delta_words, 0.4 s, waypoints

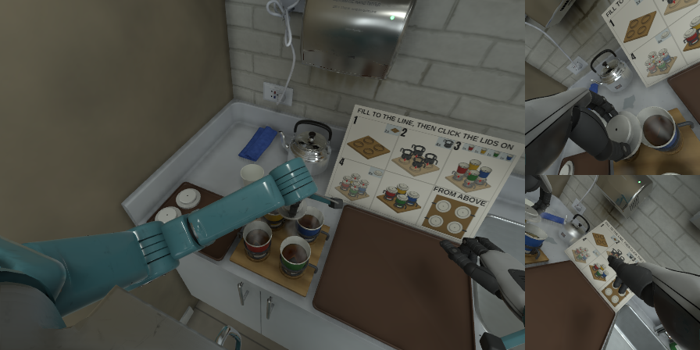R 370 473 177, 6 97 25, 22 -26 94, 0, tips 65 95 80, 23 80 105, 4 84 111. L 78 529 399, 0 100 0, -9 0 -100, 50, tips 15 -13 124, 24 -78 126, 6 -79 125. Base. Head 25 47. Camera 676, 0 73 68, 100 0 0

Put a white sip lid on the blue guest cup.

R right 0 tipaway 0t500500500i500500500m500500500 L right 47 up 1 near 17 tipaway 0 close 14t500489499i499504499m500505499 B500500500
